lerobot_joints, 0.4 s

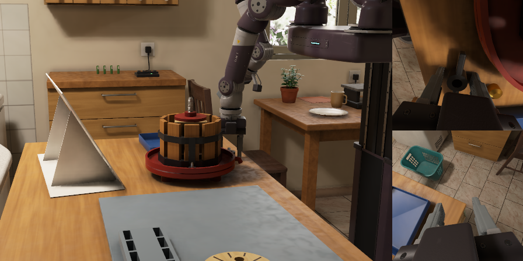R joints 55 36 65 103 1 -66 0, 243 -456 165, 38 -57 -73, -82 -57 1, 54. L joints -53 82 18 61 0 19 129, 315 -155 14, 0 0 -100, 97 -24 0, 50. Torso joints 961. Base. Camera 782 1371 465, -22 -95 -23, -97 23 1
{"right_j1.pos": 55.1, "right_j2.pos": 35.5, "right_j3.pos": 65.0, "right_j4.pos": 102.6, "right_j5.pos": 0.6, "right_j6.pos": -66.5, "right_j7.pos": -0.3, "right_grip.pos": 57, "left_j1.pos": -53.3, "left_j2.pos": 82.1, "left_j3.pos": 18.2, "left_j4.pos": 60.9, "left_j5.pos": 0.3, "left_j6.pos": 18.7, "left_j7.pos": 128.9, "left_grip.pos": 53, "t1.pos": 961.4, "forward.pos": 0.0, "left.pos": 0.0, "turn_left.pos": 0.0}

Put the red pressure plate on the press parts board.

{"right_j1.pos": 55.1, "right_j2.pos": 35.5, "right_j3.pos": 65.0, "right_j4.pos": 102.6, "right_j5.pos": 0.6, "right_j6.pos": -66.5, "right_j7.pos": -0.3, "right_grip.pos": 57, "left_j1.pos": -53.3, "left_j2.pos": 79.4, "left_j3.pos": 19.0, "left_j4.pos": 63.2, "left_j5.pos": 0.2, "left_j6.pos": 18.5, "left_j7.pos": 128.9, "left_grip.pos": 55, "t1.pos": 961.5, "forward.pos": 0.0, "left.pos": 0.0, "turn_left.pos": 0.0}
